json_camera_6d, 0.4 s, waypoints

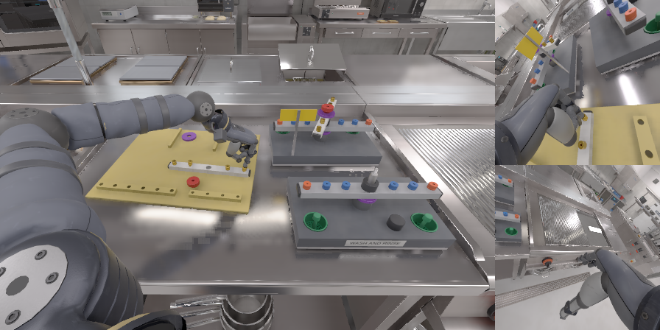R 516 114 97, 0 77 64, 66 -48 58, 96, tips 15 -12 123, 21 106 124, 4 106 125, -13 107 122, -28 104 102. L -8 -5 716, 1 77 64, -93 24 -27, 0, tips 21 -44 81, 18 -47 124, 6 -44 74, -10 -40 66, -22 -39 60. Base. Head 41 39. Camera 501, 0 -77 -63
{"right": {"position": [0.516, 0.114, 0.097], "rotation": [-0.750, -0.421, 0.511, 0.662, -0.476, 0.579], "gripper": 0.096, "thumb": [0.015, -0.012, 0.123], "index": [0.021, 0.106, 0.124], "middle": [0.004, 0.106, 0.125], "ring": [-0.013, 0.107, 0.122], "little": [-0.028, 0.104, 0.102]}, "left": {"position": [-0.008, -0.005, 0.716], "rotation": [0.361, 0.596, -0.718, -0.933, 0.242, -0.267], "gripper": 0.000, "thumb": [0.021, -0.044, 0.081], "index": [0.018, -0.047, 0.124], "middle": [0.006, -0.044, 0.074], "ring": [-0.010, -0.040, 0.066], "little": [-0.022, -0.039, 0.060]}, "base": [0.000, 0.000, 0.000], "head": [0.723, 0.689]}

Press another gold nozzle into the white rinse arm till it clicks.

{"right": {"position": [0.516, 0.112, 0.100], "rotation": [-0.750, -0.420, 0.512, 0.662, -0.475, 0.580], "gripper": 0.096, "thumb": [0.015, -0.012, 0.123], "index": [0.021, 0.106, 0.124], "middle": [0.004, 0.106, 0.125], "ring": [-0.013, 0.107, 0.122], "little": [-0.028, 0.104, 0.102]}, "left": {"position": [-0.015, 0.017, 0.735], "rotation": [0.361, 0.592, -0.721, -0.933, 0.229, -0.279], "gripper": 0.000, "thumb": [0.022, -0.044, 0.080], "index": [0.017, -0.048, 0.125], "middle": [0.006, -0.044, 0.074], "ring": [-0.010, -0.040, 0.066], "little": [-0.022, -0.039, 0.060]}, "base": [0.000, 0.000, 0.000], "head": [0.723, 0.689]}
